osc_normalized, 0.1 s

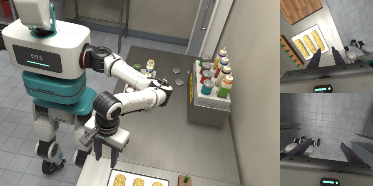R 361 -345 1057, 0 0 -100, 0 -100 0, 128. L 442 389 1086, 0 0 -100, -24 -97 1, 47. Base. Camera 860 517 1780, -75 -8 -66, -20 97 11

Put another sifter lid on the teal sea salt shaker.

[0.000, 0.000, 0.000, 0.000, 0.000, 0.000, -1.00, 0.000, 0.000, 0.000, 0.000, 0.000, 0.000, 0.26, -0.076, 0.000, -0.001]
